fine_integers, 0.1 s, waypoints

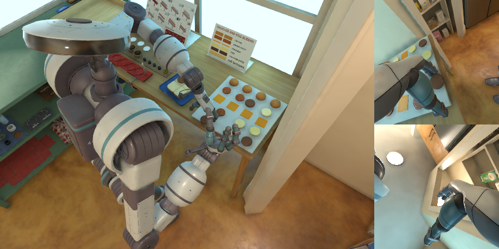R 281 -288 1309, 24 34 91, -17 -91 39, 119, tips 21 -14 152, 30 130 154, 6 130 154. L 453 -6 888, -7 23 -97, -31 92 24, 110, tips 21 8 153, 34 -123 155, 9 -123 154. Base. Camera -77 -603 1998, 32 45 -83, 77 -64 -5
28085,-28829,130881,3078,5488,28532,11900,2136,-1361,15190,2989,12966,15358,579,13032,15449,45287,-553,88823,4928,-30479,-3668,11048,2083,760,15290,3386,-12315,15461,900,-12341,15427,0,0,0

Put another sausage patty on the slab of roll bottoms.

28146,-28752,131015,3130,5436,28656,11900,2124,-1353,15192,2996,12954,15362,572,13023,15453,43280,3616,88887,8374,-29361,-3583,11044,2088,759,15293,3378,-12354,15461,898,-12350,15428,-35,23,2
